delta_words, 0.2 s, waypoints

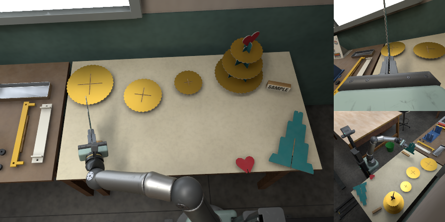R -354 1095 443, -27 25 93, 95 20 23, 2. Base. Camera 1314, -3 90 44, 100 3 0

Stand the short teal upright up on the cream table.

R right 8 down 17 near 26 tipaway 9 cw 7 tipright 5 close 2 B500500500
